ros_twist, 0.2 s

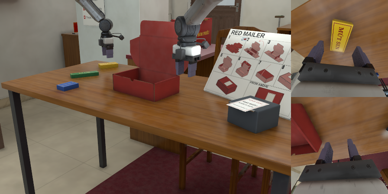R 278 -304 932, 0 0 -100, 25 -97 0, 43. L 324 479 879, 0 0 -100, -17 -99 0, 82. Base. Camera -450 -1162 1208, 51 80 -32, 84 -54 -1

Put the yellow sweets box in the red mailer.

right_twist: {linear: {x: 0.000, y: 0.000, z: 0.000}, angular: {x: 0.00, y: 0.00, z: 0.00}}
right_gripper: {position: 0.043}
left_twist: {linear: {x: 0.000, y: 0.000, z: -0.099}, angular: {x: 0.00, y: 0.00, z: 0.00}}
left_gripper: {position: 0.082}
cmd_vel: {linear: {x: 0.000, y: 0.000}, angular: {z: 0.00}}
